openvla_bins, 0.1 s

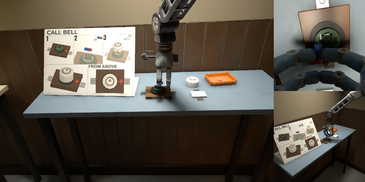R 114 -28 838, 5 86 50, 15 -50 85, 5, tips 18 -11 130, 18 10 130, -18 6 129, -18 -6 129. Camera 456, -5 -86 -50

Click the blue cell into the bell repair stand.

128 127 131 128 123 125 0 128 128 128 128 128 128 128 128 128 128 128 128
